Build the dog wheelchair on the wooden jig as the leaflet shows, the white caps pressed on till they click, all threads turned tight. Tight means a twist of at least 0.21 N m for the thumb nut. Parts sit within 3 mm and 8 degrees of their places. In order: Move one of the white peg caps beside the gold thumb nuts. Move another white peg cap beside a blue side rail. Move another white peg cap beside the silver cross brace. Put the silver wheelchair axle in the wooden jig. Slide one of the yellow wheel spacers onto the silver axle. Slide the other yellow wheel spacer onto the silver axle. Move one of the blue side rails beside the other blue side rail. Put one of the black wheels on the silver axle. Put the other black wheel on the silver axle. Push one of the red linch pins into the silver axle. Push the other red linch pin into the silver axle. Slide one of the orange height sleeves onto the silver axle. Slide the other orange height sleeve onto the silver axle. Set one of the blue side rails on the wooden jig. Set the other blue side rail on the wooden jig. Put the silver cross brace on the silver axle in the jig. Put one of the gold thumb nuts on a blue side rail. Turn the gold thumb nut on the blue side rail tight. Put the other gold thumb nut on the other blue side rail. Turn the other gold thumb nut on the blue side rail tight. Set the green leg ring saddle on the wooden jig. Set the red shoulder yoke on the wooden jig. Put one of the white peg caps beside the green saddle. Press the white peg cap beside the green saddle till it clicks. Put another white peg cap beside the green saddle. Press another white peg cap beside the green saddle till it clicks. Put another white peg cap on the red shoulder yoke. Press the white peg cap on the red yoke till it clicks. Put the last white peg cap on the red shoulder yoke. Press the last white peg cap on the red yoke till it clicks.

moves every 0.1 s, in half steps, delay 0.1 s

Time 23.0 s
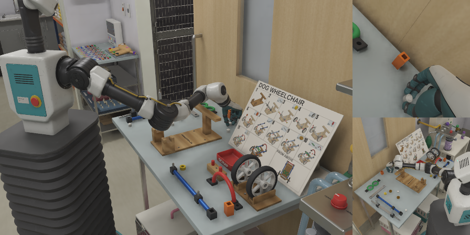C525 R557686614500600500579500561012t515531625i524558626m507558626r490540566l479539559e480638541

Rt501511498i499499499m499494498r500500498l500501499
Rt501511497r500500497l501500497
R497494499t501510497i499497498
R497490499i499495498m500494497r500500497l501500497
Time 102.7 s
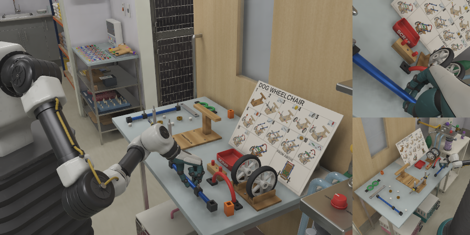C525 R505678485508598483590500544011t515533624i524558626m506559625r490540558l479540553e442629410

hold
Rr499501499l500501499
R502496504
hold
Rt503518494r500502499
hold
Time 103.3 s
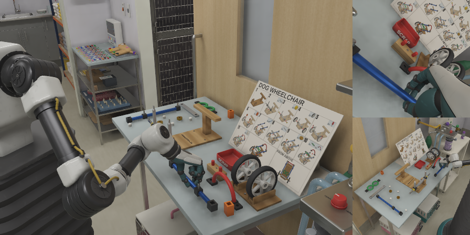C525 R505677485508598483590500544011t515533624i524558626m506559625r490541556l478542551e442629411

hold
R497480521500496500500
R499462540500490500500
R510440559500484500500
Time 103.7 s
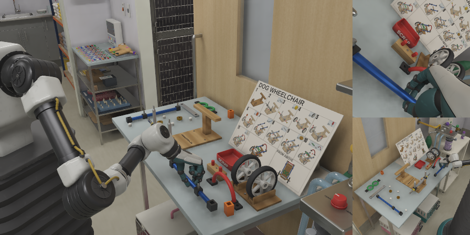C525 R505676486508598483590500544011t515533624i524558626m506559625r490543556l478542551e442630412

R524428570498482501500
R538422575499482503500
R544424579501482502500
R547430580500482500500
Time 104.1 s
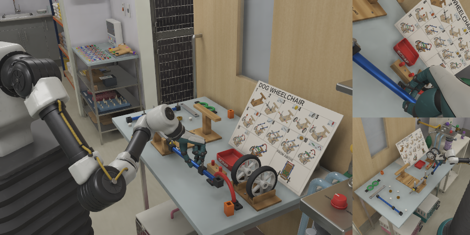C525 R510664499510598484584501554011t515533624i524558626m506559625r490543556l478542551e448634424

R546434582500480500500
R544440588501478497500
R542450593501476497500
R533462602501474497500
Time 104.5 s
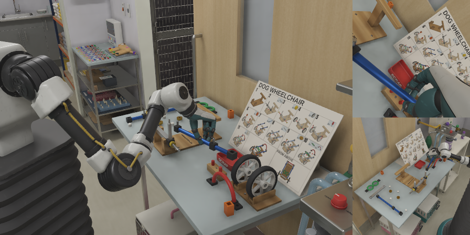C525 R521650517512598486574501567011t515533624i524558626m506559625r490543556l478542551e455637454

R523474604502472499500
R511486594502474499500
R503496576501480497500
R495500551501486497500
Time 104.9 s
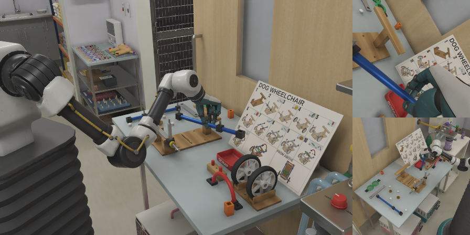C525 R525646535514598488562501578011t515533624i524558626m506559625r490543556l478542551e455635471

R493500532501490497500
R495498513
hold
hold
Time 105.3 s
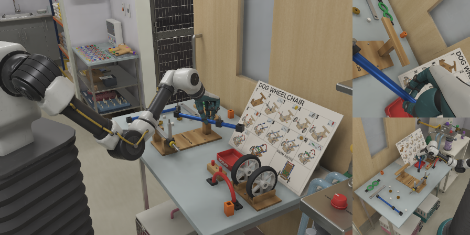C525 R525647543516598489556500583011t515533624i524558626m506559625r490543556l478542551e453634479

hold
hold
R495494498
R494494496
hold
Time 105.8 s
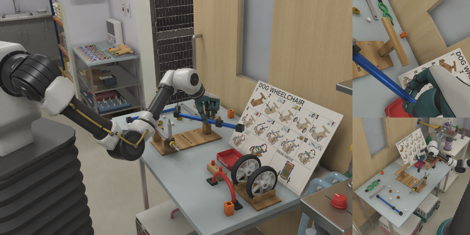C525 R525647543516598489556500583011t515533624i524558626m506559625r490543556l478542551e453634479

hold
hold
B501500503
B506498512
B513496526
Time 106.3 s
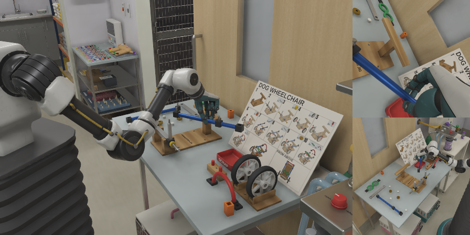C525 R524647544516598490556500583011t515533624i524558626m506559625r490543556l478542551e453634479

R502498504498500501500 B520495541
B525494553
B530493562
B533492569
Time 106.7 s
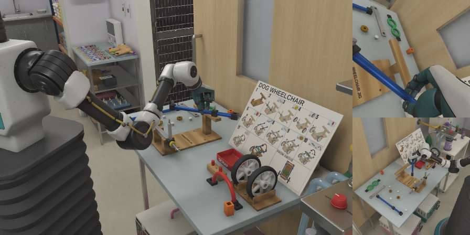C525 R522647570517598491544500590011t515533624i524558626m506559625r490543556l478542551e459634494

B535492574
B535492574
B533492570
B531493564
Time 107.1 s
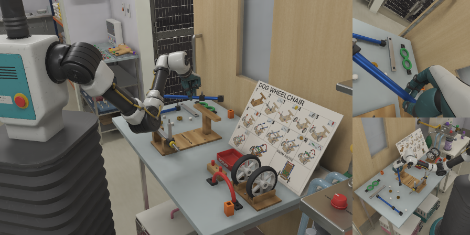C525 R507647618519598495521501598011t515533624i524558626m506559625r490543556l478542551e465634531

B527494556
B521495544
B513496530
B507498516
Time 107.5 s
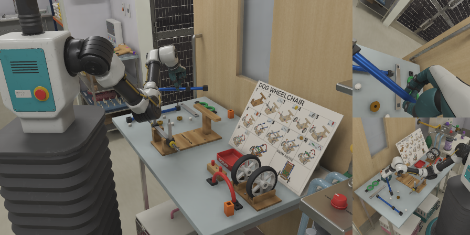C525 R495647641519598498509501600011t515533624i524558626m506559625r490543556l478542551e464634548

hold
hold
hold
hold
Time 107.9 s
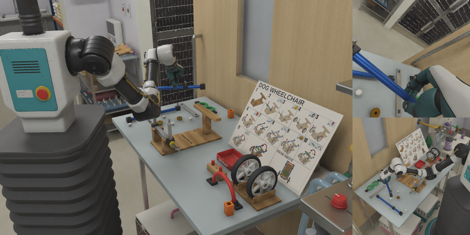C525 R493646642519598498507500600011t515533624i524558626m506559625r490543556l478542551e464634552

hold
R498498501
Rt503517494
hold
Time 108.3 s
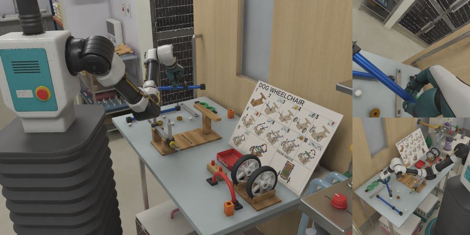C525 R493647643519598498507500600011t515533624i524558626m506559625r490543556l478542551e464634552

hold
hold
R496498500
R481508507500494500500
R463518515500488500500
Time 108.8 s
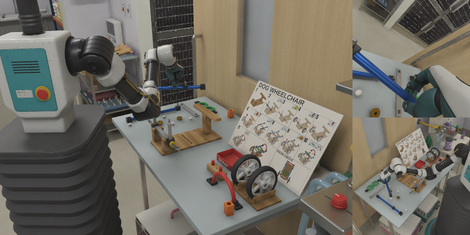C525 R492647643519598498507500600011t516533624i524558626m506559625r490543556l478542551e463635552

R441532526500480500500
R427542532500476500500
R420548536500474500500
R420548538502474499500
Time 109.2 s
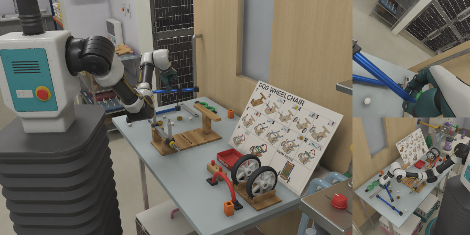C525 R483654648519598500495501600011t516533624i524558626m506559625r490543556l478542551e456636554

R422548537502474499500
R421550535501474502500
R421550535501472502500
R420548536500472500500
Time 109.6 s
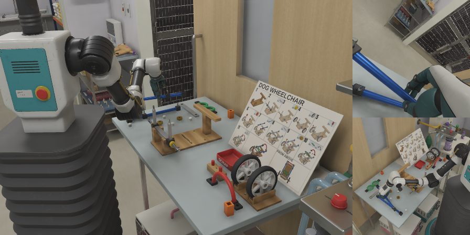C525 R467664656519598504477501597011t516533624i524558626m506559625r490543556l478542551e445636557

R420546538502474499500
R427546532502476499500
R452542520503484501500
R480536505
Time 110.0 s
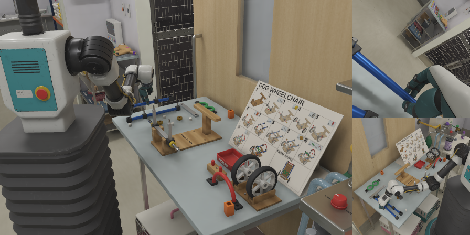C525 R452675664518598507459500591011t516533624i524558626m506559625r490543556l478542551e436633562

R497532499
R499530498500500500500
R499524498
R497516499
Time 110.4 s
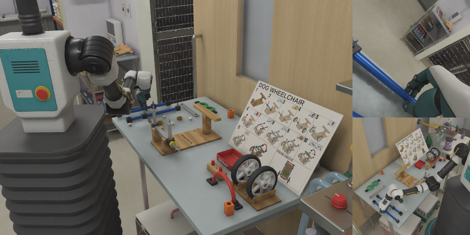C525 R449683665517598508456500590011t516533624i524558626m506559625r490543556l478542551e436633563

hold
R498500496
R498500496
hold
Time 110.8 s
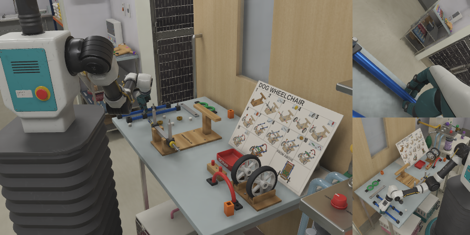C525 R449685665517598508456500590011t516533624i524558626m506559625r490543556l478542551e436633563

hold
Rt501509498i499495499m500497499
Rt500501500i500500501m500499500
Rt500498500i500502500m500502500
Rt500496500i500505500m500504500
Rt500494499i500511499m500508500r500499502l500499501
Rt500494499i500511499r500497503l501497503
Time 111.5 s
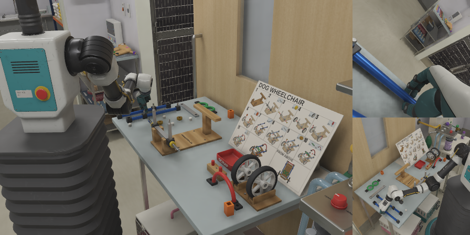C525 R449685665517598509456500590015t515530625i524559625m506560625r490543556l478542551e436633563

Rt500498500i500511500r500498506l500499504
Ri500507500r500499504l500499503
R496486497r500500503l500501504
R494468496i500503501r500501504l501499504
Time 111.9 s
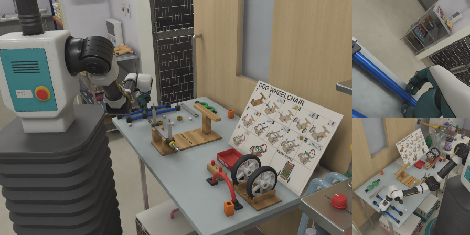C525 R449685665517598508456500590028t515525624i523569625m506567625r490540561l478540555e436633563

R489452496i500498501l501499504
R488448494i500496501r500500502
R490458494r500500502
R494476496i500497500r500499501
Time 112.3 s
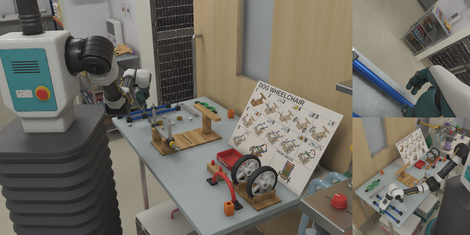C525 R448677664517598509457500590027t515526625i523569626m506567625r490541565l479539559e434633562

hold
hold
hold
R505472496t500494500i500507500m500507500
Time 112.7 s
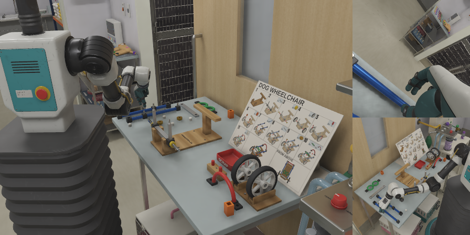C525 R447676664517598508456500590026t515526625i523567626m506567625r490540566l479539559e434633562

R514446493497498499500
R537426485496496500500
R558420477493494499500
R578422468493490499500
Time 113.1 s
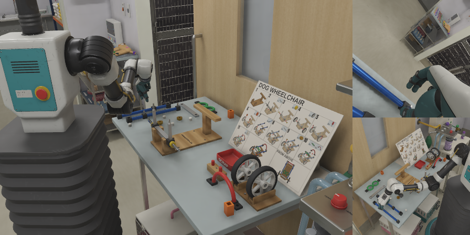C525 R453666662517598507455502589039t515520625i523574626m506574625r490540566l479539559e437633563

R588432463491490500500
R595442457489488501500
R595450457491488500500
R596458455492488502500
